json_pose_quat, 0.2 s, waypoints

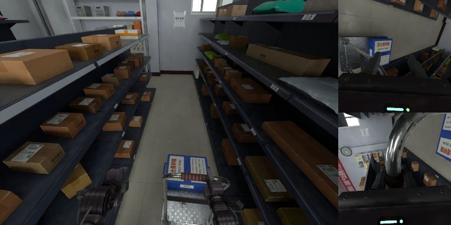R 514 -191 796, 98 2 -19, -19 2 -98, 32. L 453 192 872, 71 0 -70, 70 0 71, 60. Base. Head 0 34. Camera 142 1 1424, 82 0 -57, 0 -100 0
{"right": {"position": [0.514, -0.191, 0.796], "rotation": [0.458, -0.545, 0.548, -0.440], "gripper": 0.032}, "left": {"position": [0.453, 0.192, 0.872], "rotation": [0.272, 0.653, 0.653, 0.272], "gripper": 0.060}, "base": [0.000, 0.000, 0.000], "head": [-0.001, 0.602]}

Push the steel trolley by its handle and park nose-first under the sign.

{"right": {"position": [0.514, -0.194, 0.796], "rotation": [0.455, -0.541, 0.551, -0.443], "gripper": 0.000}, "left": {"position": [0.453, 0.191, 0.873], "rotation": [0.273, 0.652, 0.653, 0.272]}, "base": [0.047, -0.009, 0.000], "head": [-0.001, 0.604]}
